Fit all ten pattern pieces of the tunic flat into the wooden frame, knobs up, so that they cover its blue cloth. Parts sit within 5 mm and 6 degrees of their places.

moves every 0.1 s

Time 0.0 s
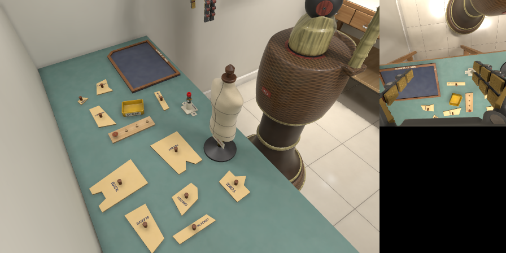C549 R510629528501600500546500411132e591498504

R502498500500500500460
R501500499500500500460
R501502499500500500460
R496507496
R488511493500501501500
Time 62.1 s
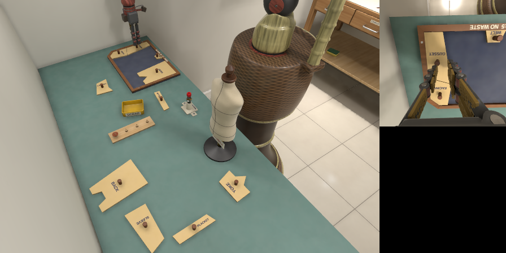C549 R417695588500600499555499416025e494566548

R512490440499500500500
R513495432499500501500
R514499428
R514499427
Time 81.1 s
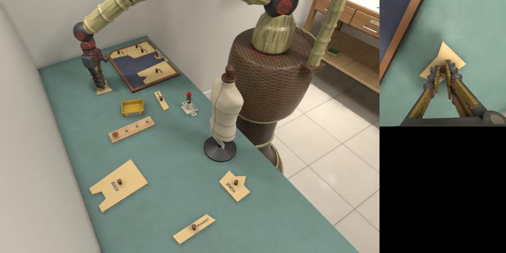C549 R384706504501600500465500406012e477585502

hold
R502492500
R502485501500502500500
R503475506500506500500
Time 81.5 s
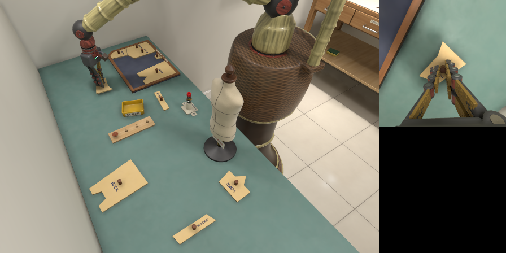C549 R384702504501600500464500407012e477583502

R506471514500511499500
R510470529500521500500
R513475543500530500500
R516484555500537500500
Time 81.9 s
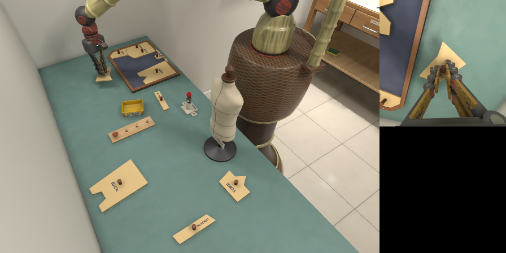C549 R388692517500600499436500423012e480573507

R517492562500541499500
R518497566501543499500
R519498566501543499500
R518497564501542500500
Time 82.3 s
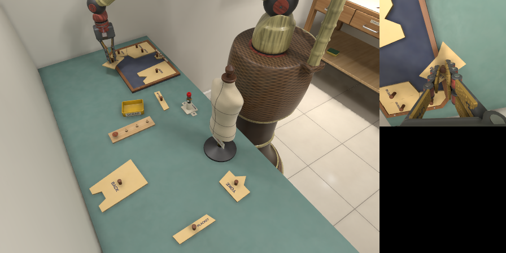C549 R394692543501600499404501471012e483570521

R517497560501541500500
R515499549501535500500
R512503537501527500500
R507510521501517500500
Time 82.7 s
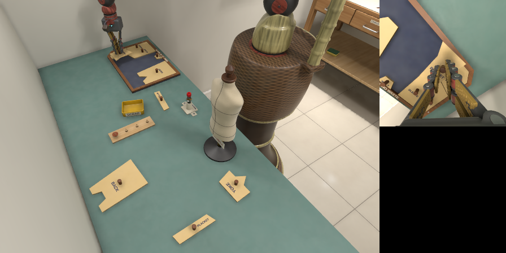C549 R399692560501600499401501513012e486570532

R503516510501509500500
R502517502
R502514500
R502506500500500501500
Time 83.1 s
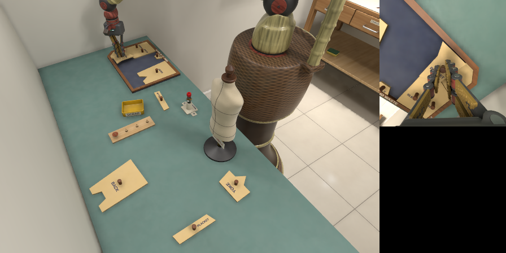C549 R399700563501600500402501521012e485575534

hold
hold
hold
R501498499
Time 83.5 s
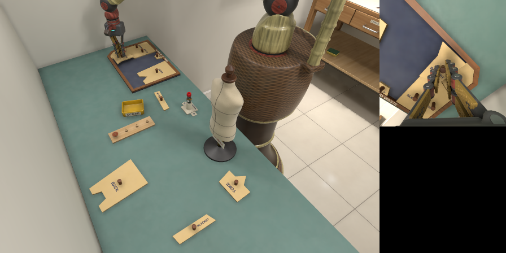C549 R400700563501600500402501521012e485576534

hold
R501498499
R501498498
hold
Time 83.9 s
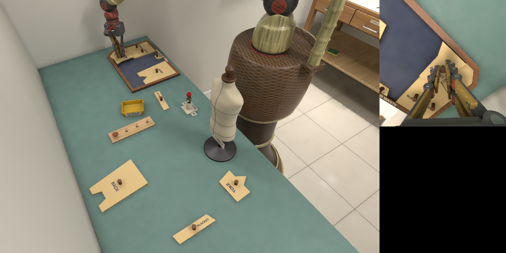C549 R399700563501600500402501521012e485576534

R501497499
hold
hold
hold
R502499500500501501500
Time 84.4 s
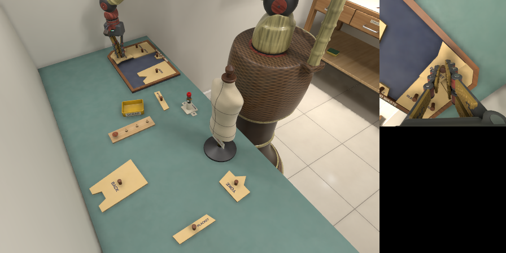C549 R399700563501600500402501521012e485576534

R502501500
R502503500
R502504500
R502504500
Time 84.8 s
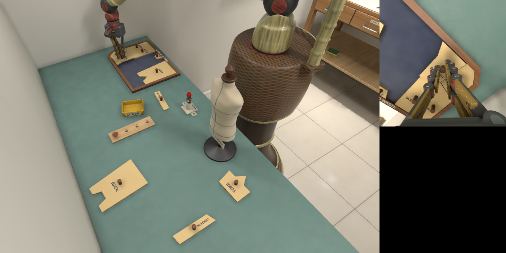C549 R399702563500600500402500522012e485577534

R501503500
hold
R501499500
R500498501
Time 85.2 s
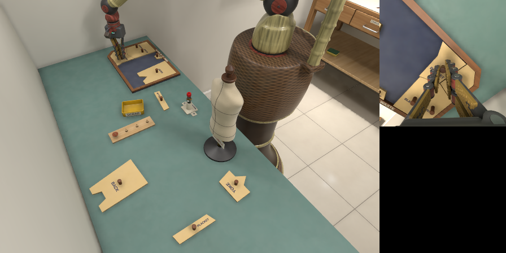C549 R399703563500600500402500522012e485578534

R498499502
hold
hold
hold
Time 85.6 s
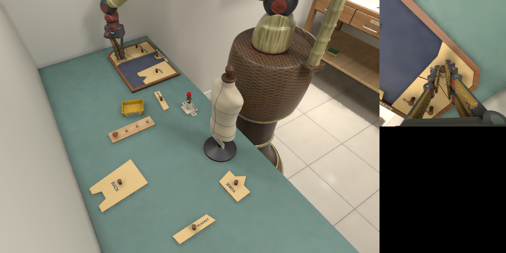C549 R398704564500600500402500522012e484580534

hold
hold
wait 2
R502497500
hold
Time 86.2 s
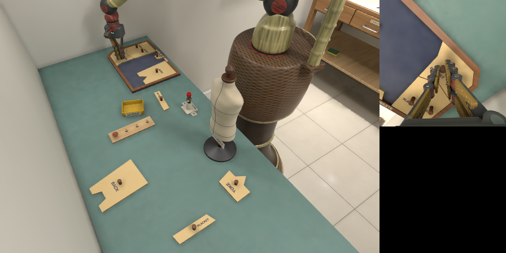C549 R398704564500600500402500522012e484579534

hold
hold
R501499500500500500512
R501500500
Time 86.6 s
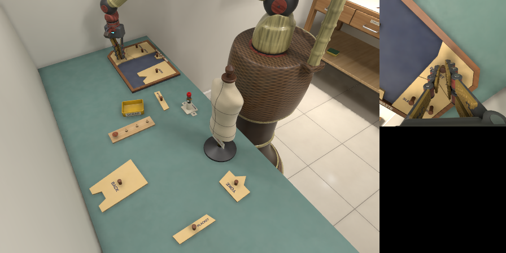C549 R398704564500600500402500522012e484579534

hold
hold
hold
hold
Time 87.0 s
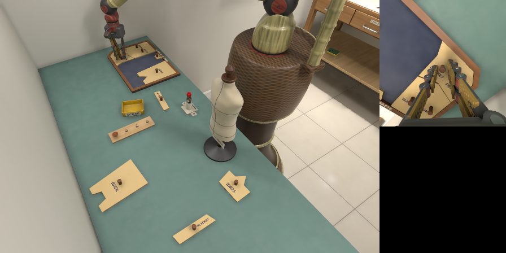C549 R398704564500600500402500522024e484580535

hold
R502496499
R502491499
R502485497
R503478491
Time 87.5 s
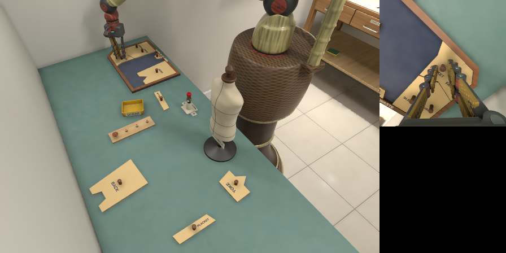C549 R398702564500600500402500522024e485578534

R505476481500500500506
R507480466
R510488451
R513495437
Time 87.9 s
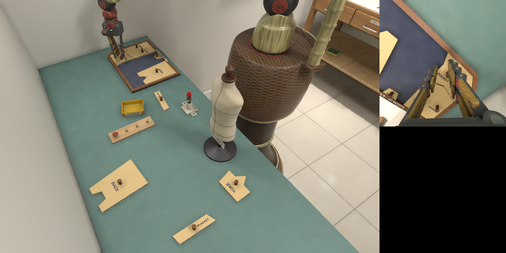C549 R401695552500600500402500522027e486567527

R513496431500501500500
R514498427
R515498427
R515498427
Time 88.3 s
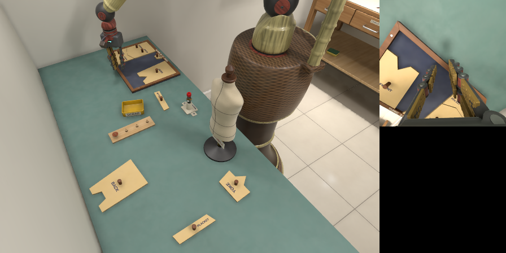C549 R405695523500600501403500522030e487559512

R515498427
R514498427
R514498427
R514498427
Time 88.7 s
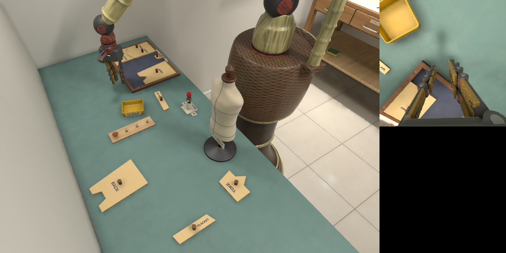C549 R411694494500600501403500522030e489554496

R515498427499501499500
R514498427
R514498427
R514498427
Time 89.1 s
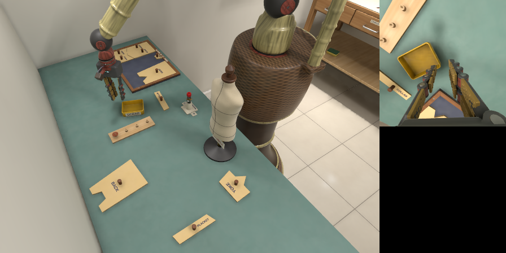C549 R416695465501600501403500523030e492553480

R514498427
R514498427
R514498427499501500500
R515498428
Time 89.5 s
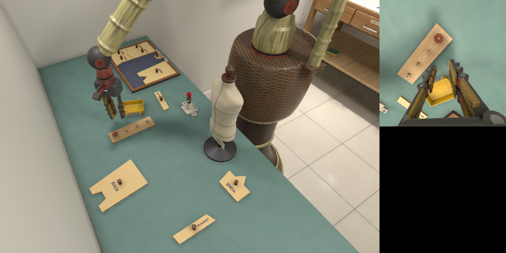C549 R420695440501600501403500523030e495555464

R514498427
R514499428
R514498428
R514498429
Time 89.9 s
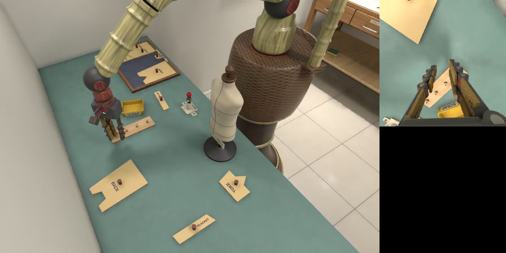C549 R426695407501600501403500524030e499561449

R514497429
R514498431
R513498434
R511498445
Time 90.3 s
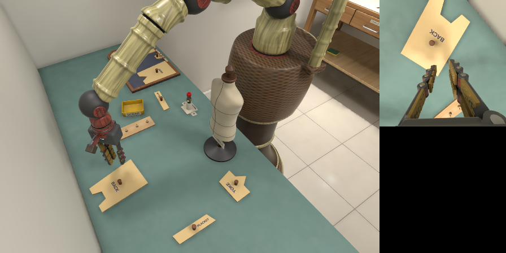C549 R431694382501600501403500524030e503570434

R508498458
R505501476
R503504489
R501508499
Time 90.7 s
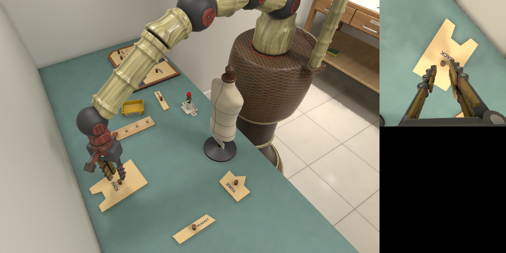C549 R433696366501600501403500524030e504578428

R500508501
R501506502
hold
hold
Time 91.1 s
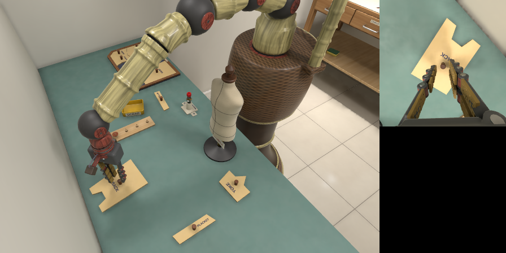C549 R433699365501600500403500524030e504580427

hold
hold
R500498502
R500498503
R500498504
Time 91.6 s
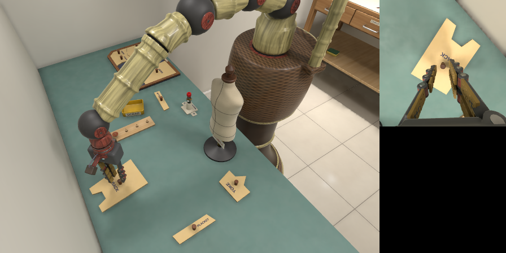C549 R433699366500600500403500524030e504580428

hold
hold
hold
R501505501
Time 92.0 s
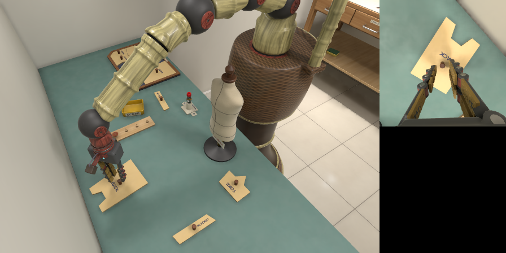C549 R433699366500600500403500524030e504580428

R501511501500501500500
R501516501
R501513501500500500477
R501507502
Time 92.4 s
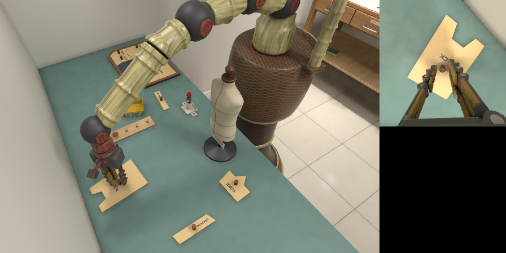C549 R433705366501600501403501525030e503584427

R502502502
hold
hold
hold
